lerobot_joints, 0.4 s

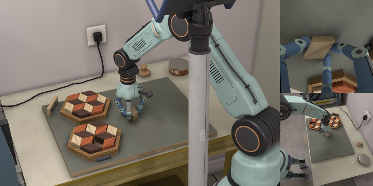R joints -27 37 92 -5 45 -73, 472 249 50, 0 -1 -100, -23 97 -1, 32, tips 0 -41 146, 13 8 144, -12 9 145. Torso joints 289. Base. Camera -928 630 1111, 80 -24 -55, -30 -96 -1
{"j1.pos": -27.3, "j2.pos": 37.4, "j3.pos": 92.0, "j4.pos": -5.1, "j5.pos": 45.0, "j6.pos": -72.8, "grip.pos": 22, "thumb_x.pos": 0.0, "thumb_y.pos": -41.1, "thumb_z.pos": 146.2, "index_x.pos": 13.1, "index_y.pos": 8.1, "index_z.pos": 144.5, "middle_x.pos": -12.0, "middle_y.pos": 8.6, "middle_z.pos": 145.0, "t1.pos": 289.4, "forward.pos": 0.0, "left.pos": 0.0, "turn_left.pos": 0.0}

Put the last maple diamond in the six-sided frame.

{"j1.pos": -27.3, "j2.pos": 36.7, "j3.pos": 92.1, "j4.pos": -4.6, "j5.pos": 45.5, "j6.pos": -73.3, "grip.pos": 12, "thumb_x.pos": 0.0, "thumb_y.pos": -33.4, "thumb_z.pos": 145.4, "index_x.pos": 10.4, "index_y.pos": 4.9, "index_z.pos": 143.5, "middle_x.pos": -8.2, "middle_y.pos": 3.6, "middle_z.pos": 144.1, "t1.pos": 289.4, "forward.pos": 0.0, "left.pos": 0.0, "turn_left.pos": 0.0}
